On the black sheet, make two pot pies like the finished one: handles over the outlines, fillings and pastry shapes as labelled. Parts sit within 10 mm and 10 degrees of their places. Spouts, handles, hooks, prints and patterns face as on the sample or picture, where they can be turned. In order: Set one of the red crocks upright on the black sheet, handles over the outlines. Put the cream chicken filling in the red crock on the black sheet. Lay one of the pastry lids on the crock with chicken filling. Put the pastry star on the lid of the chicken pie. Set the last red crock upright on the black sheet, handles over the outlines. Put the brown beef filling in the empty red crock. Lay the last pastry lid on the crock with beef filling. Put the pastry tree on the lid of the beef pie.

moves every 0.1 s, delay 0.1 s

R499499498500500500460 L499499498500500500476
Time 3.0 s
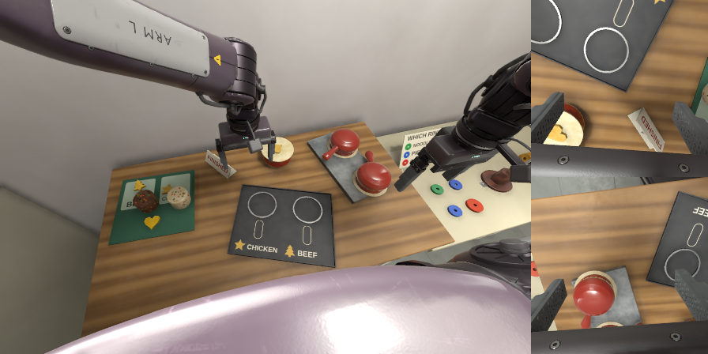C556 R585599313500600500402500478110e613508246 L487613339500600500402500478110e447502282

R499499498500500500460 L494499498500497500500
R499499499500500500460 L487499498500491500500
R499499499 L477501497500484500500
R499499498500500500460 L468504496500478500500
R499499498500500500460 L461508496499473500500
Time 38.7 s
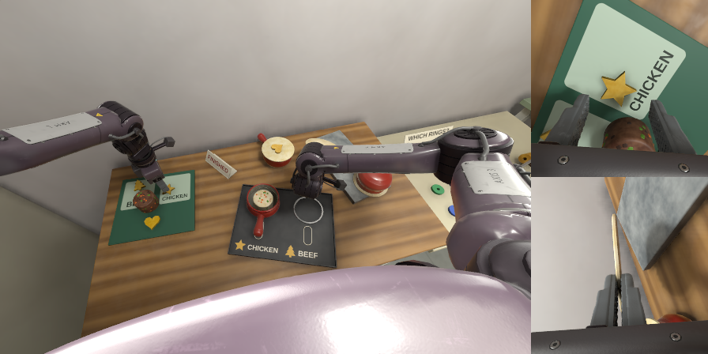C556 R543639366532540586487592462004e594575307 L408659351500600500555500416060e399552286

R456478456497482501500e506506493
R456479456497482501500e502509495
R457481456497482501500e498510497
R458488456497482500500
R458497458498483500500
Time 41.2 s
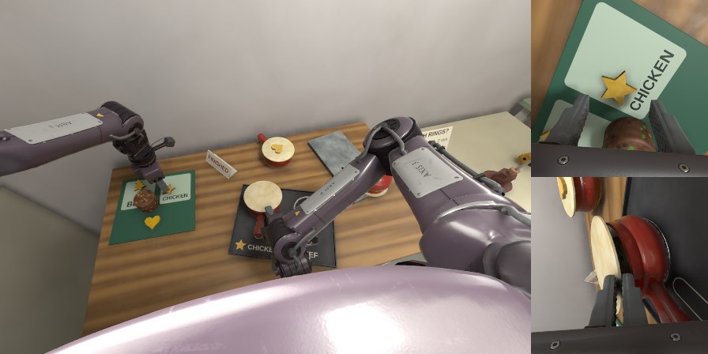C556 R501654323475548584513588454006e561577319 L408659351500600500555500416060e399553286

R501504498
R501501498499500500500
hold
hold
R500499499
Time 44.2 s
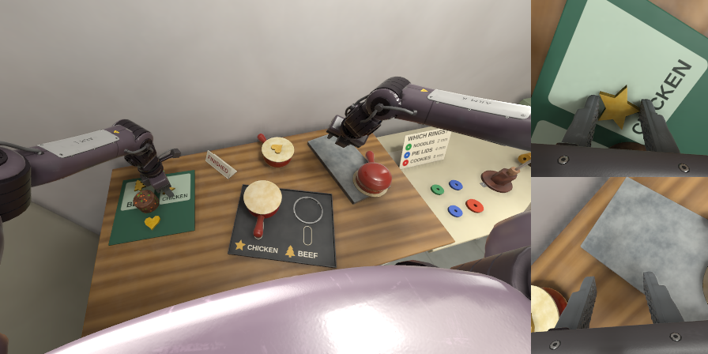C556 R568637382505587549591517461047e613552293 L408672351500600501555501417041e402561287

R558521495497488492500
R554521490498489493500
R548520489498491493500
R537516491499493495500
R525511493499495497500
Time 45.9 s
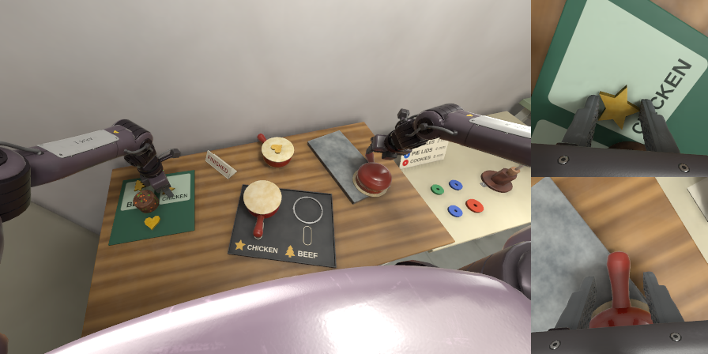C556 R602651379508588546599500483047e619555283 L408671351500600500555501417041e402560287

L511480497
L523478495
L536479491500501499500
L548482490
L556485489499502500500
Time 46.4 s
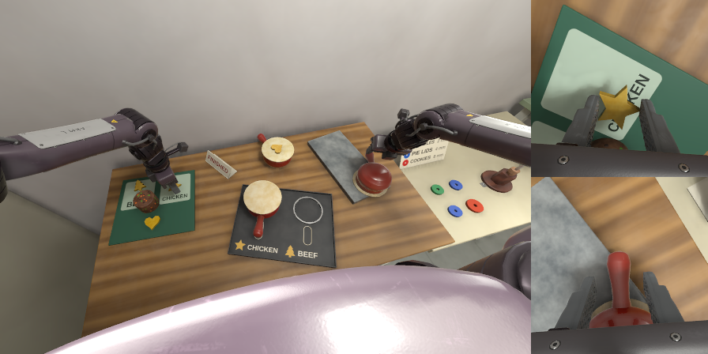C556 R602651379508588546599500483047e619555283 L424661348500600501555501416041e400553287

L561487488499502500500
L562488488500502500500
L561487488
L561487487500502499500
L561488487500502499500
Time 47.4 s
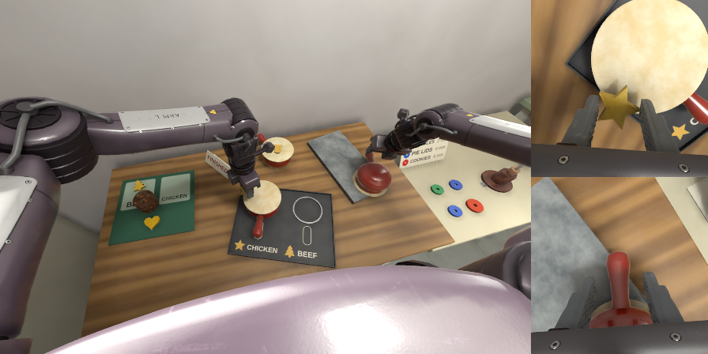C556 R601651379508588546599500483047e618555283 L489648336501600500549500413041e430552299

R498498499 L525494493500501500500
L512496496
hold
hold
hold
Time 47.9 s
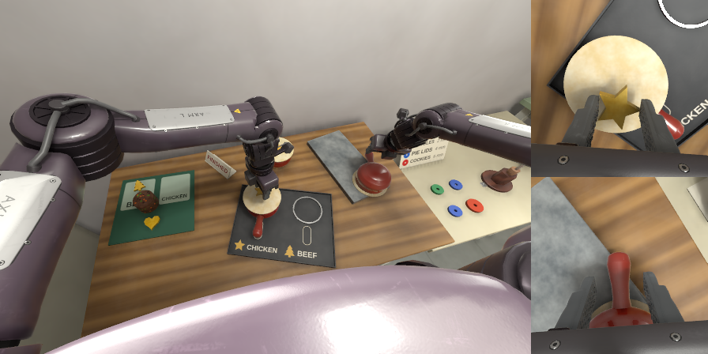C556 R601651379508588546599500483047e619555283 L496646335500600500548500412041e436551299

hold
hold
L500502499
L500506499
L499509498
L499511498
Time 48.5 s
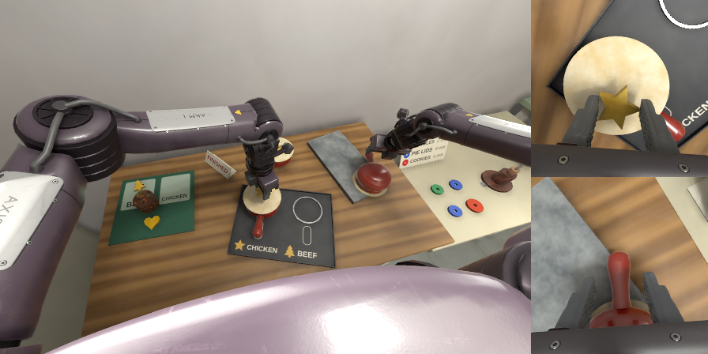C556 R601651379508588546599500483047e618555283 L496648335500600500548500413041e436553300

L500512498
L500512498501501500500
L499510499
L499507499500500500517
hold
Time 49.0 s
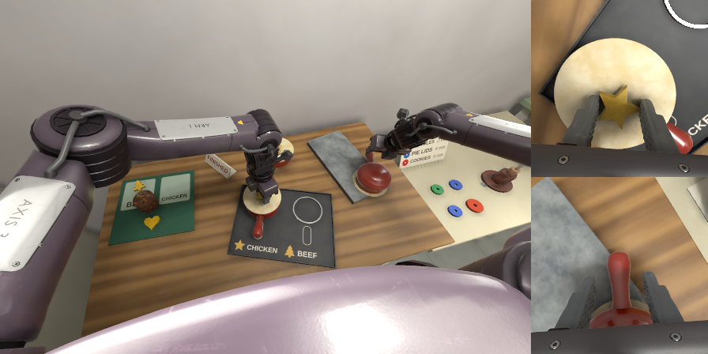C556 R601651379508588546599500483047e619555283 L496655335500600501548500412041e437556299

hold
hold
hold
hold
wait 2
R500504501e495499510 L499492498
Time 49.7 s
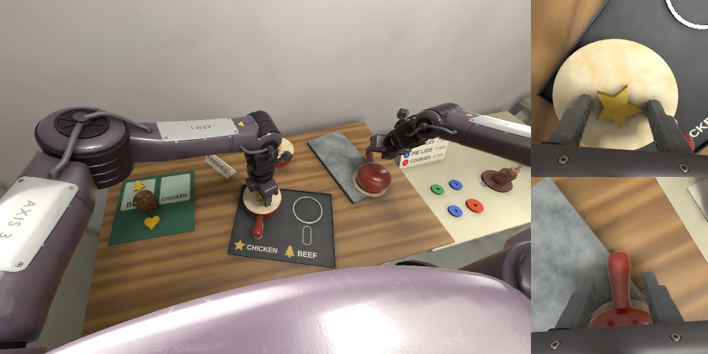C556 R601651379508588546599500483047e619555283 L496655335500600500548500412058e438556299

R500511505 L498484498
R501515509 L492476499502499499500
R501520509 L484472500503498498529
R500519509 L471472501505496498500
R500517508 L458476501507495497500e452482488
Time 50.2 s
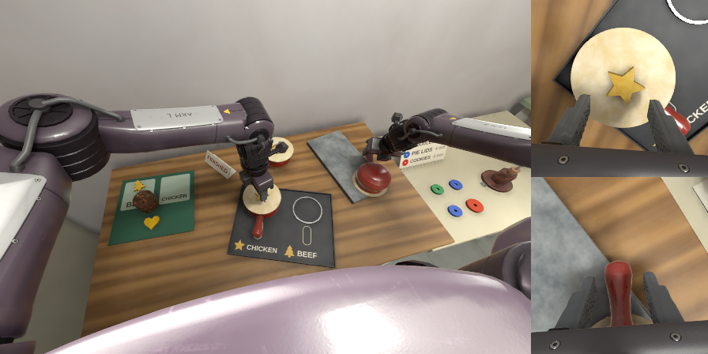C556 R602660384508589546599500483047e614557290 L489643335502600505551503414058e426549298

R500512505 L446484501509494496500
R500507502500500500476 L439492501509493495500
R500502500 L436499501507492496500
L434504501504492497500
L434506500502492497500
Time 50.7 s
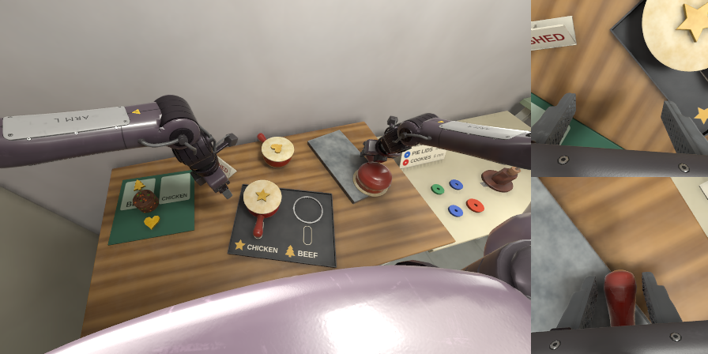C556 R603664386508589546599500483031e613558293 L457639337508598519562510423087e395546283

L434507500500492498500
L434508499498493499500
R500499499 L434508499497493500500e481499476
R500499499500500499504e496499505 L434510499494492501500
L434511498492492502500
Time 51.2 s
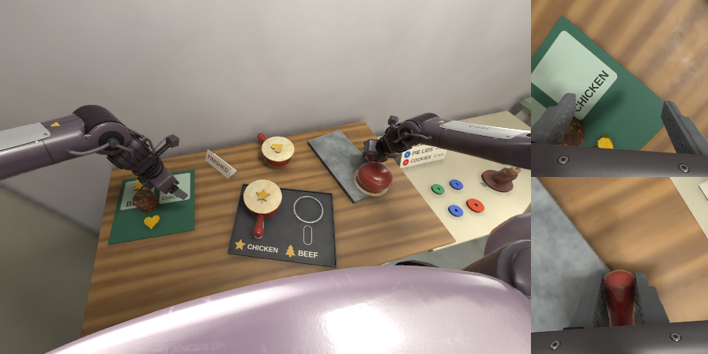C556 R603664386508589546599500483031e613558294 L421644338507599516573506432087e381546268

L439513497491493503500
R499499499500500500500 L446514497491493503500
L459510498493495503500
L472507497495497503500
L486503498497498502500
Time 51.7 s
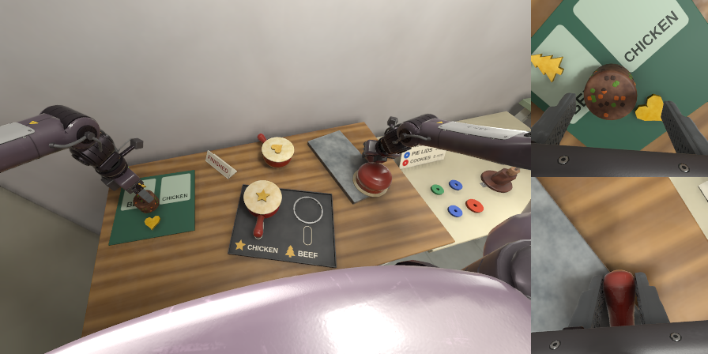C556 R603664386508589546599500483031e612558294 L396651337501600502580500440087e382548269

hold
L499499499
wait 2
R500499499
R500498500
R500496501
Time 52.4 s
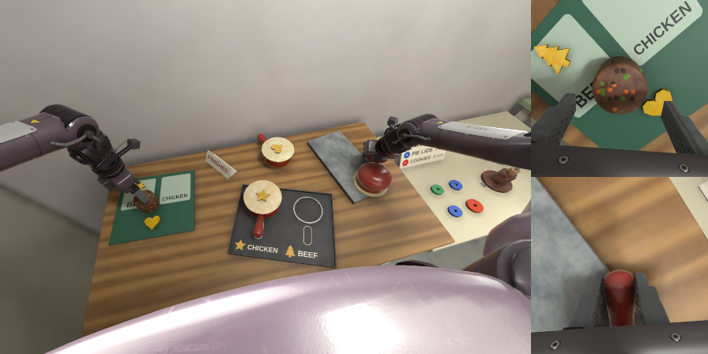C556 R603664386508589546599500483031e612558294 L394651337500600501580500441087e382548270

R500491500499500500500
R499482497497500500500
R498472492495501501500
R497462486493501501500
R496457480492500501500
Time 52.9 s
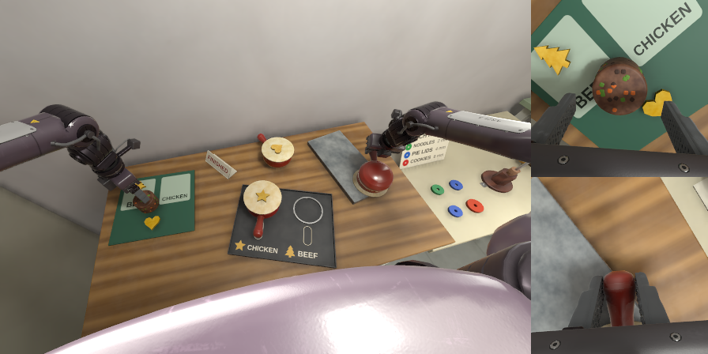C556 R602653383507592539598500482031e614554291 L394651337500600501580500441087e382548269

R495457474491500502500
R494459469490500502500
R493461465489500502500
R492463463488500502500
R489464467489500502500
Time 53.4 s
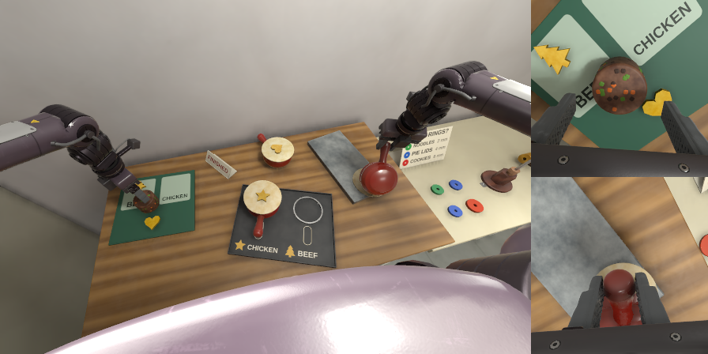C556 R599632367504597522598500483031e619550283 L394651337500600501580500441087e382548270

R485462475492500501500
R477462491
R467464504500500500500e488483519
R457471511504499500500e487481520
R450479512509499499500e487488519
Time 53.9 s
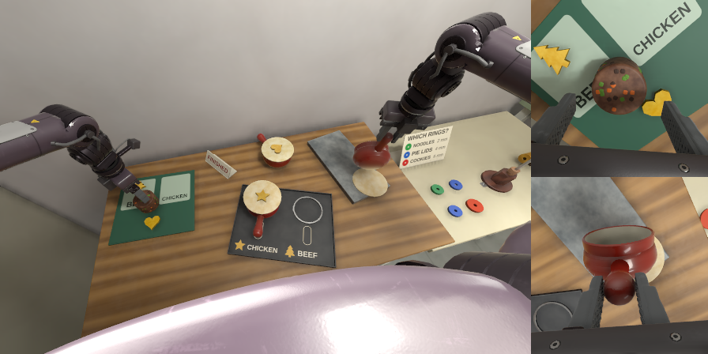C556 R585614365503598518599500483031e616544287 L394651337500600501580500441087e382548270

R446494503510499498500e489494516
R444505494511499498500e489496515
R444513485511499499500
R444517479511499499500
R450517471510499499500
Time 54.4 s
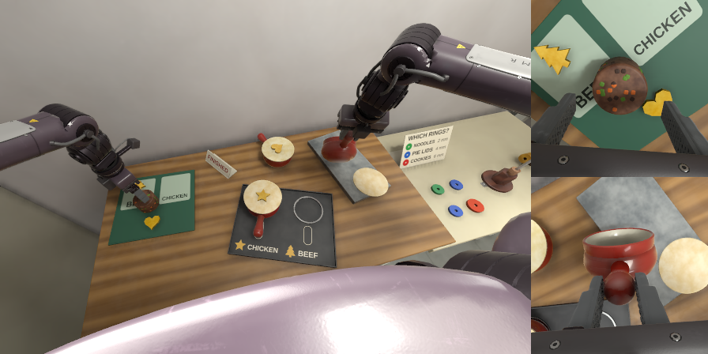C556 R555618362506593537599499485031e611542295 L394650337500600501580500441087e382548270

R456515464510499499500
R467512459510499499500e483498518
R477508457509499499500e482491517
R486504464507499500500e482491515
R493503473505500500500e483491513
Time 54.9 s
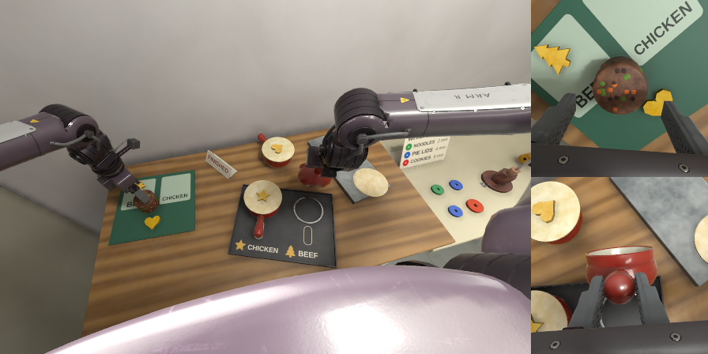C556 R539625342507585552599500487031e603540304 L395651337501600501580500441087e383548270

R498501486
R500499496
hold
hold
R500498498
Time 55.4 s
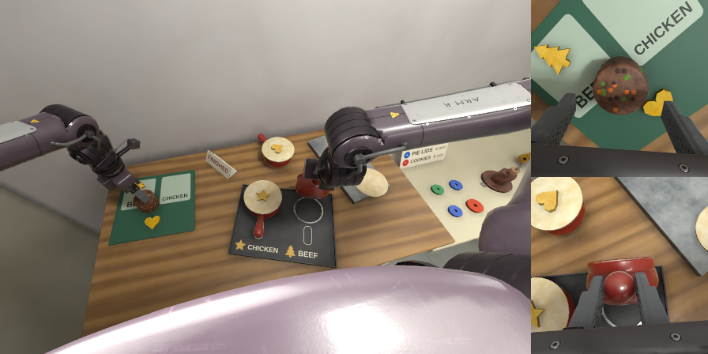C556 R538626338507584554599500486031e601539306 L395651337501600501580500441087e383548270

hold
R500500497
R500503496
R500508493
R500512491
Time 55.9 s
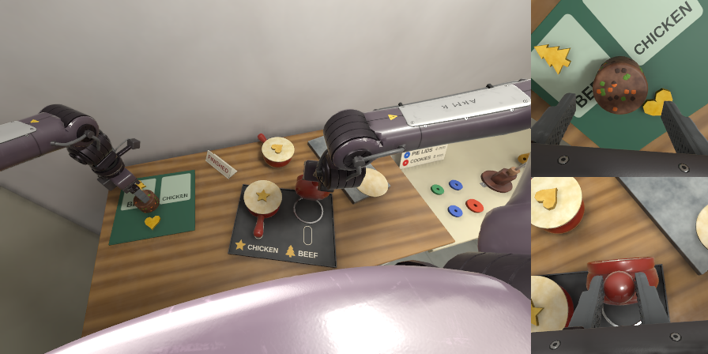C556 R538628337507584554599500486031e600540307 L394651337501600501580500441087e383548270

R499513490
R499512490500500501500
R499510487497500501500
R499508481492500501500
R498512472485500502500
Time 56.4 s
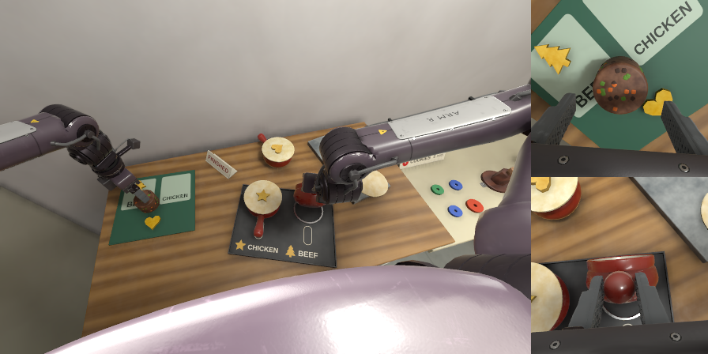C556 R537634331506586550599501486031e599543308 L395651337501600501580500441087e383548270

R497515464478500503500e506502495
R496517458473500503500e505502496
R495520455470500504500e504507497
R495525456468501504500
R496528463468500504500
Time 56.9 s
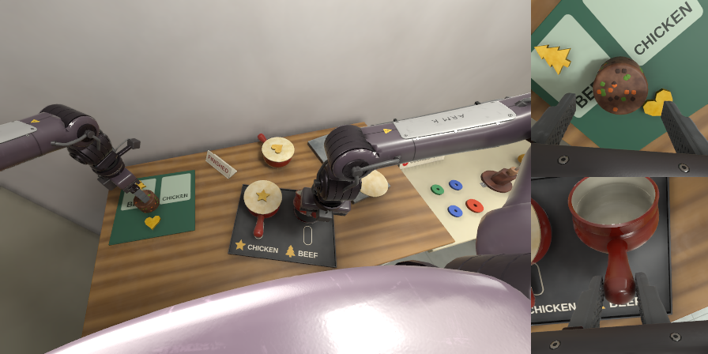C556 R534645309500600503599500486031e602546306 L394651337501600501580500441087e383549270

R498529473469500504500
R499531484470501504500
R500530492474501503500
R500526498479500503500
R501520499484500502500
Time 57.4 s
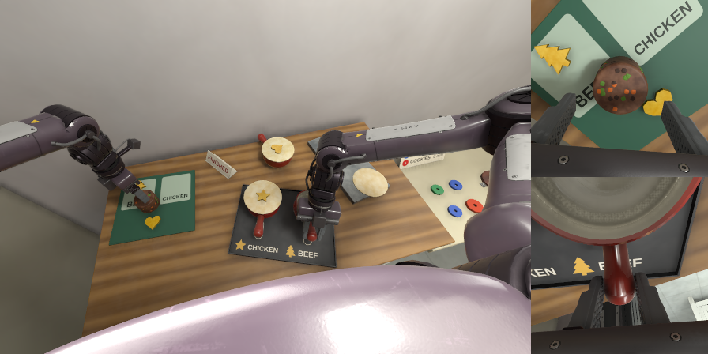C556 R533661301494588453599499485031e595556311 L394651337500600501580500441087e383549270

R501512499490500501500
R500506498495500501523
hold
hold
hold
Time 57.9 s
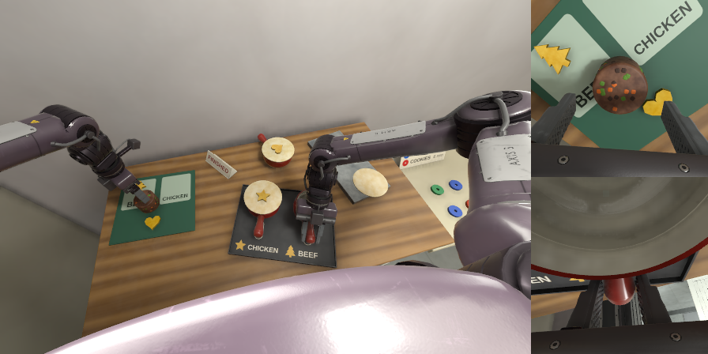C556 R534665301492583444599500485048e591560313 L395651337501600501580500441087e383548270

hold
hold
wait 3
R501500499
R502500499
R502500499
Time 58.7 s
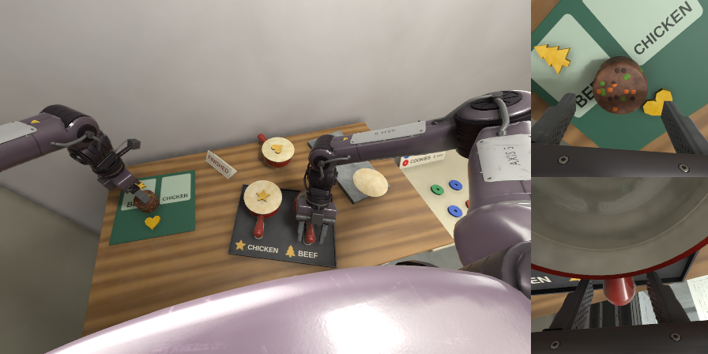C556 R534665301492583445599500485054e591560313 L395651337501600501580500441087e383549270

hold
hold
R501492504 L501504498
R502484510e498488502 L502510498
R505474516502500500500 L502515499
R508466520505499501500 L502517499
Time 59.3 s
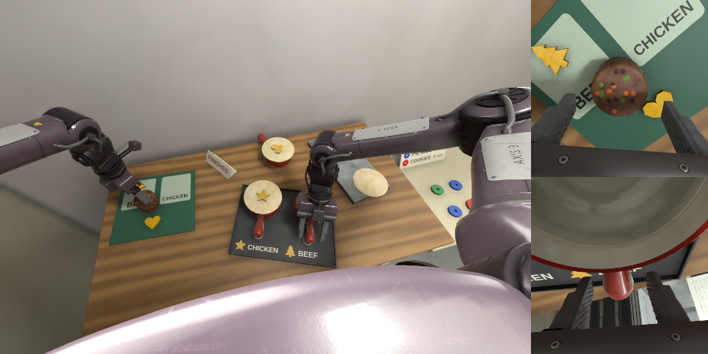C556 R535660304492583445599500485054e592555313 L395654337501600501580500441087e383551271

R515462525511497503500 L501517499500501500500
R522462529516496504500 L501515498
R531467533520495504500 L501511498
R538474534523494504500 L501507498501500500477
R539480535524494504500 L501503499
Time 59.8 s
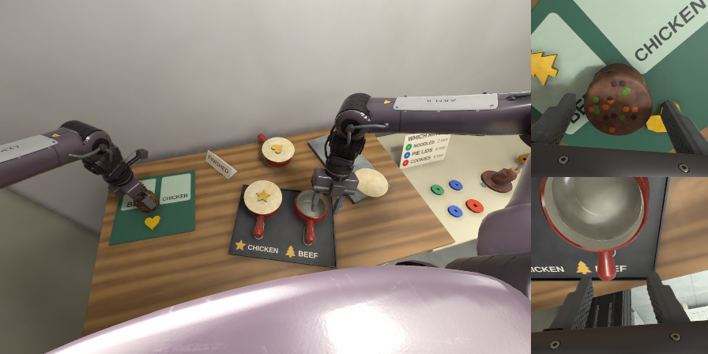C556 R546641321490595470599509493054e610545298 L395663337501600501580500440087e385554272

R536484533522495503500
R528488526517496501500
R519490518512497500500
R509494509506498500500
hold
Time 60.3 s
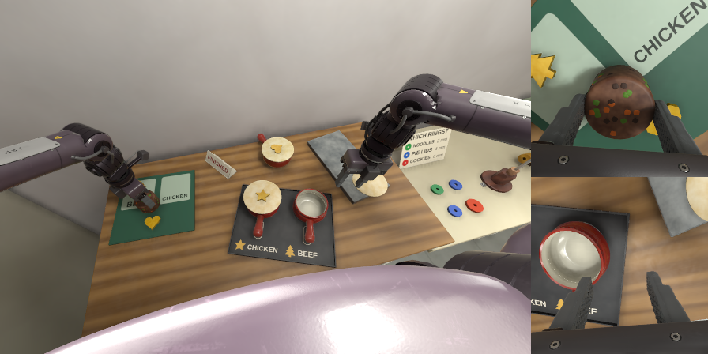C556 R562634335487599500599513505054e619547283 L395663337501600501580500440067e384555273

hold
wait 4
R500499499
hold
R499499499
hold
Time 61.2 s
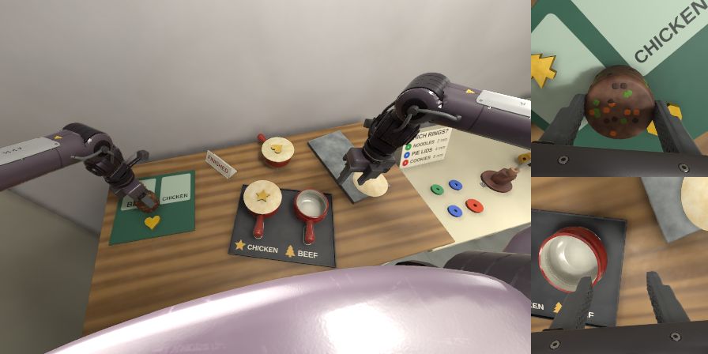C556 R562634335487599500599513505054e620547283 L395663337501600501580500440067e384555273

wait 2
L500495498
L500489498
L500481499
L500476498
L501472496
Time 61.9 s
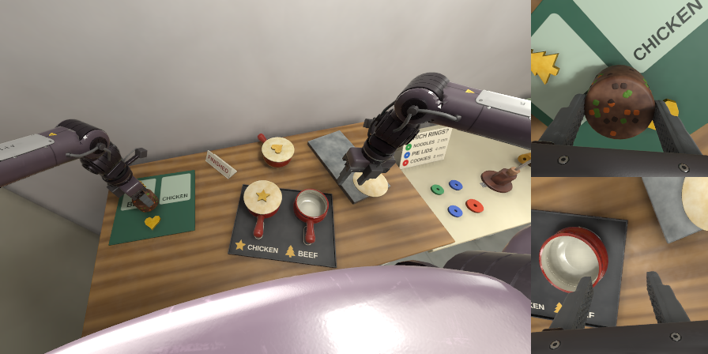C556 R562634335487599500599513505054e620547282 L395658336501600501580500440067e383551270

L501472494
R500499499 L501477493
L501484494
L501491496
hold
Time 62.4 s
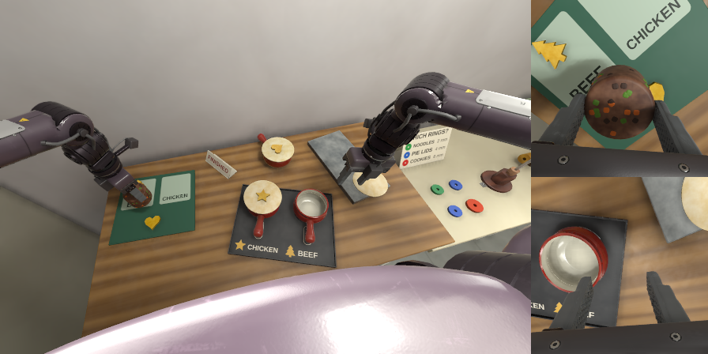C556 R562634336487599500599513505054e620547283 L396646334501600501580500440067e380547267

hold
L500499499
hold
B502498496
B506490483
B512480465
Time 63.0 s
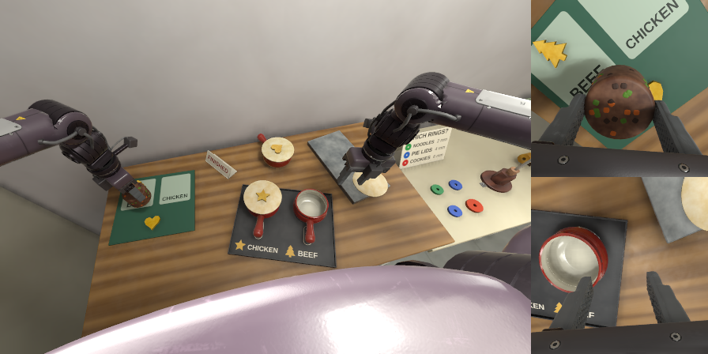C556 R562634336487599501599513505054e622547283 L396646334501600501580500440067e382547269

B517471450
L508497503499500501500 B520465440
B522463436
L501498498 B521464439
B518469448
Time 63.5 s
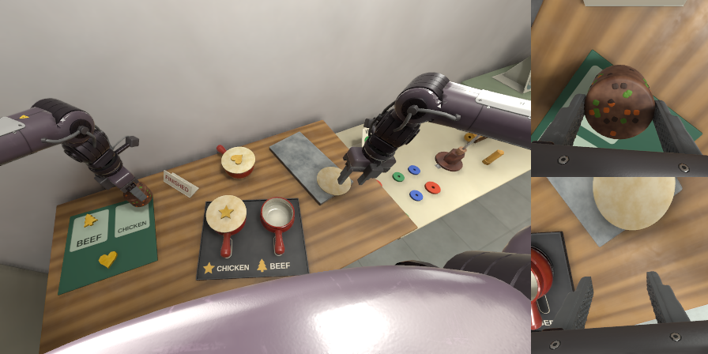C556 R562635335487599500599513505054e622547280 L396646334500600500580500440067e383546270

B513478461
L496498495 B507488477
hold
hold
hold
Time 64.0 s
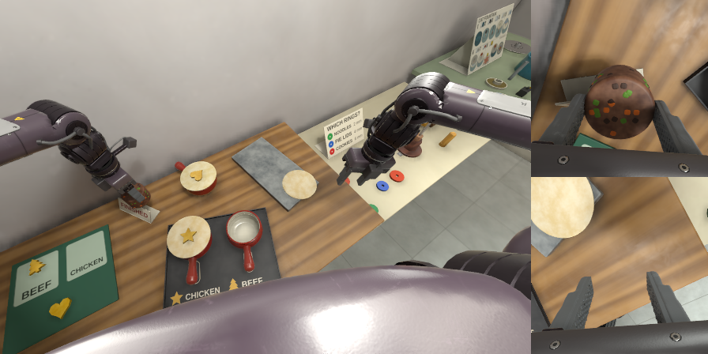C556 R561634335487599501599513505054e618547282 L395646333500600501580500440067e379547265

hold
hold
hold
hold
hold
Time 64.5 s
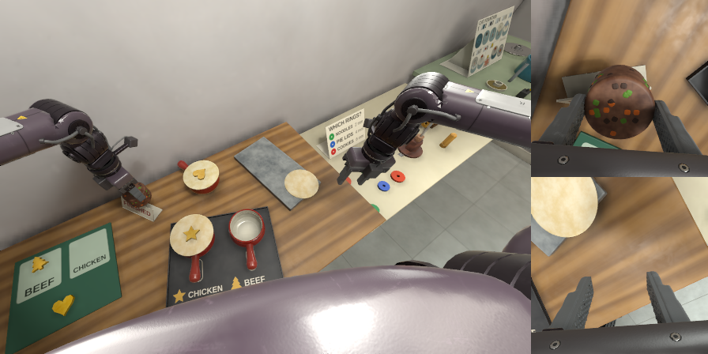C556 R562634335487599500599513505054e619547282 L396646334501600500580500440067e380547267

hold
hold
L509497496
L520495493500499500500
L532492489500497500500
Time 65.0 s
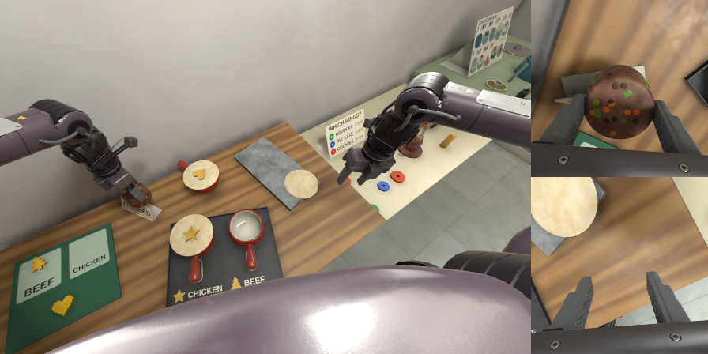C556 R562634335487599500599513505054e620547283 L399646333501600501580500440067e381546267

L542490485500497500500
L549488483500497500500
L553488483500496500500
L555489484500496500500e513496517
L555489485500497499500e517489520
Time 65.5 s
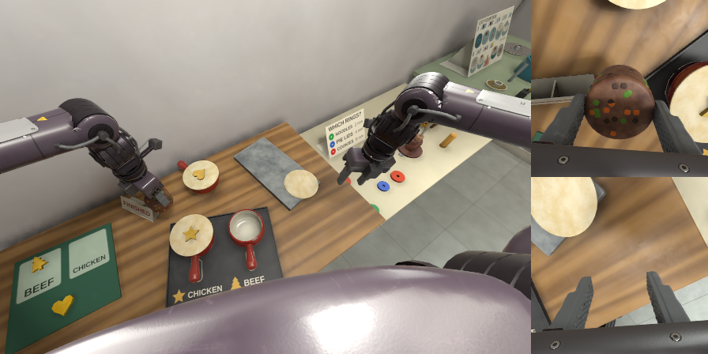C556 R562634336487599500599513505054e620547283 L423640326500600501584500446067e383545270

L555489484500497499500e519488521
L555489484500496500500e524486524
L555489485500496500500e531485527
L554491485500496500500e531492526
L553498485500496500500e533502526
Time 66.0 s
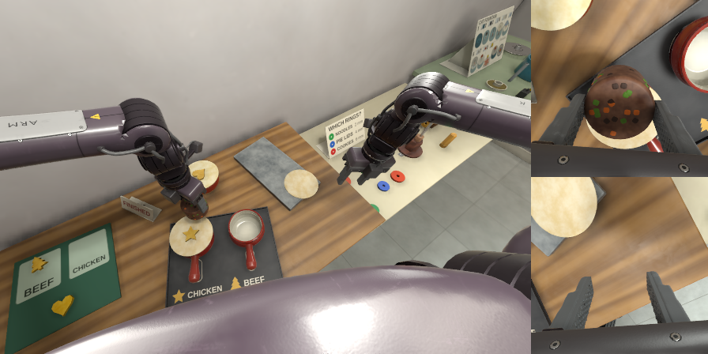C556 R562634335487599500599513505054e619547283 L454635318500600501587501451067e397538283

L552505487500496499500e539502526
L547512489500496499500e540499523
L541516491500497499500e538506520
L531515492500498500500
L521510495
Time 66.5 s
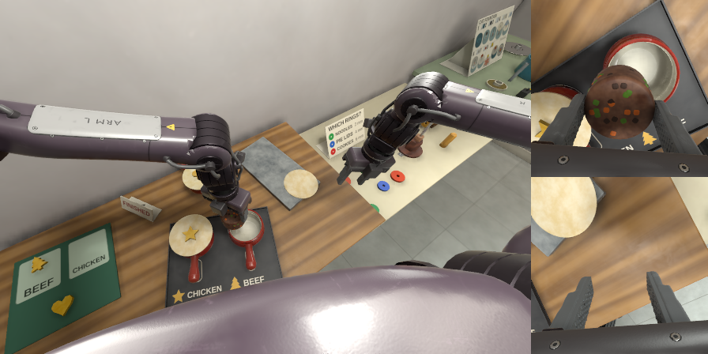C556 R561634335487599500599513505054e619547283 L479641312500600500590500457067e416541294

L509505496500499499500
hold
hold
hold
L500504500501500501500
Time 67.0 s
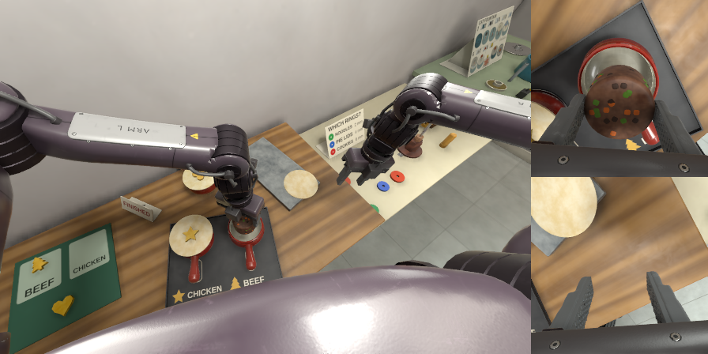C556 R561634335487599500599513505054e619547283 L483643311501600500591500459067e418543295

L500511500
L499517499502500500500
L498521499502500500500
L498522499
L499521499501500500500
